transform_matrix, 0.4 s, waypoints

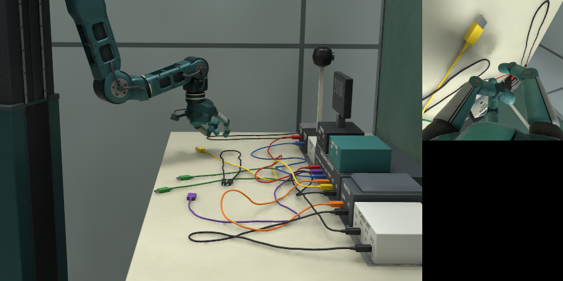R 346 361 58, 31 59 -75, 36 65 67, 32, tips 0 30 106, 18 11 153, -19 11 153. Base. Camera 907 -1414 480, -30 92 -23, 95 31 1
matrix: -0.881 0.360 0.306 0.346 0.473 0.652 0.593 0.361 0.014 0.667 -0.745 0.058; gripper: 0.032; thumb: 0.000 0.030 0.106; index: 0.018 0.011 0.153; middle: -0.019 0.011 0.153
base: 0.000 0.000 0.000

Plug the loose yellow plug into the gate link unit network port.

matrix: -0.999 -0.022 -0.029 0.325 -0.036 0.752 0.658 0.354 0.007 0.658 -0.753 0.053; gripper: 0.033; thumb: 0.000 0.029 0.106; index: 0.018 0.010 0.153
base: 0.000 0.000 0.001
